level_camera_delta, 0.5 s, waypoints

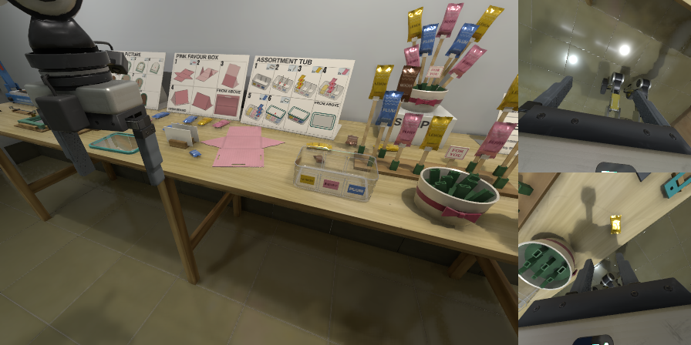R 535 225 267, 0 100 0, 68 0 -74, 41. L -204 166 261, 0 100 0, 98 0 -20, 110. Base. Camera 344, 0 54 84, 100 0 0

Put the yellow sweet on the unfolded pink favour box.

R546562501501510500500 L500500500
